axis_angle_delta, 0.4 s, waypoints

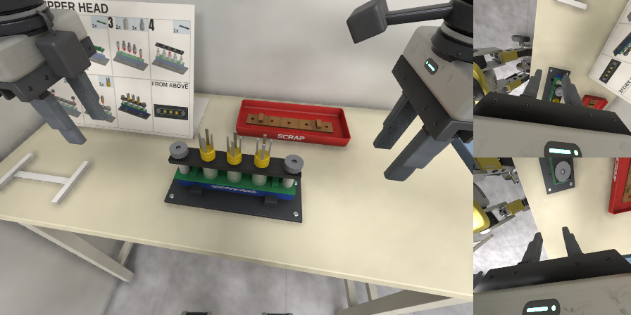R 291 -183 1058, 0 0 -100, 99 -15 0, 40. L 345 213 1057, 0 0 -100, 99 -15 0, 40. Base. Head 1 49. Camera 118 1 1250, 65 1 -76, 1 -100 0

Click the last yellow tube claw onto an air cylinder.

done
